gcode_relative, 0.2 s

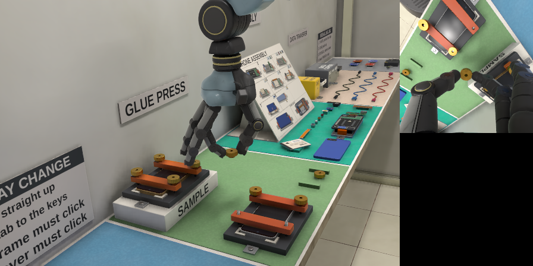R 669 121 990, 0 0 -100, 49 87 0, 23, tips 0 -25 175, 30 99 175, 0 21 177, -30 99 175. Base. Camera 33 704 1334, 74 -58 -34, -64 -77 -7

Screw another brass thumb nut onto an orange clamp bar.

G91 G1 X-32.9 Y29.2 Z-7.7 A0.3 B0.0 C20.1 S7.7
